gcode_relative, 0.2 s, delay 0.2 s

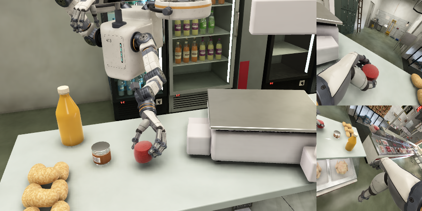R 320 55 350, 0 0 -100, 100 0 0, 96, tips 15 -12 123, 21 106 124, 4 106 125, -13 107 122, -28 104 102. L 655 563 67, 83 0 -56, 0 -100 -1, 52, tips 15 -15 124, 20 -80 126, 4 -83 125, -12 -81 121, -28 -81 109. Camera 1287 1037 603, -75 -49 -44, -53 85 -4

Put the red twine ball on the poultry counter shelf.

T2 G91 G1 X0.1 Y0.6 Z-10.0 A0.0 B-0.1 C0.6 S37.0
